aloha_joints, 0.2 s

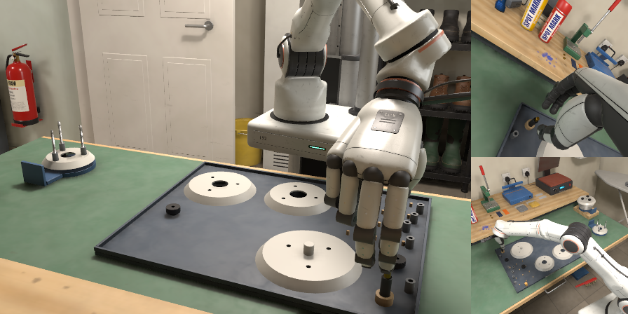R joints -35 44 65 -50 45 46, 774 417 914, 11 1 -99, 99 1 11, 34, tips 22 39 177, 33 94 178, 9 95 178, -14 57 94, -30 56 85. Torso joints 441. Base. Camera 1359 527 1263, -81 -46 -36, -50 87 0
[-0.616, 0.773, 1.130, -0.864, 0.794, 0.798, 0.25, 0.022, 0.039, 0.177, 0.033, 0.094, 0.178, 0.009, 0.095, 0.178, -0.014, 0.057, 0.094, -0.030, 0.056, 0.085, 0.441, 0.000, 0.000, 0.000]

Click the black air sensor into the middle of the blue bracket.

[-0.626, 0.808, 1.133, -0.893, 0.767, 0.854, 0.17, 0.022, 0.045, 0.177, 0.033, 0.090, 0.178, 0.009, 0.090, 0.178, -0.014, 0.057, 0.094, -0.030, 0.056, 0.085, 0.440, 0.000, 0.000, 0.000]
